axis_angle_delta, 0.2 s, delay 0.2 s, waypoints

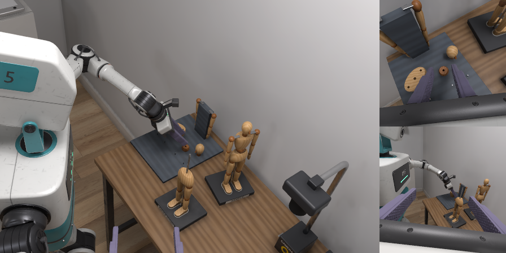R 335 -264 444, 6 98 -21, 100 -6 -3, 128. L 527 336 89, 59 5 -81, 9 -100 0, 43. Base. Camera 270 -758 1346, 17 67 -73, 99 -13 11

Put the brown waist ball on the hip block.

right position: 0.0 0.0 0.0
left position: 1.0 -0.1 -2.0; rotation: 0.40 0.49 -0.78 0.6; gripper: 4.0
base: -0.1 -0.1 0.0
